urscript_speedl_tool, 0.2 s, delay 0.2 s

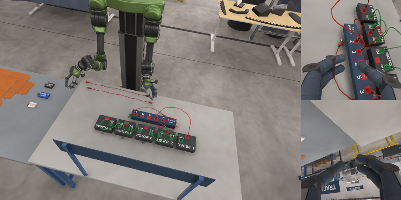R -527 987 894, -40 59 -71, 80 -15 -57, 23, tips 0 -21 145, 12 19 147, -12 19 147. L 103 1013 850, 43 79 -44, -45 -23 -86, 23, tips 0 21 146, 12 -19 146, -12 -20 147. Base. Camera 1203, 6 78 63, 100 -8 0

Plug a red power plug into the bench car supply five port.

speedl(in_tool([0.000, 0.000, 0.000, 0.00, 0.00, 0.00]), a=5) # right
rq_move(209) # right
set_thumb([0.000, 0.000, 0.000]) # right
set_index([0.000, 0.000, 0.000]) # right
set_middle([0.000, 0.000, 0.000]) # right
speedl(in_tool([-0.122, -0.090, 0.047, 0.53, 0.31, 0.34]), a=5) # left
rq_move(209) # left
set_thumb([0.000, 0.000, 0.000]) # left
set_index([0.000, 0.000, 0.000]) # left
set_middle([0.000, 0.000, 0.000]) # left
set_base([0.000, 0.000, 0.00])
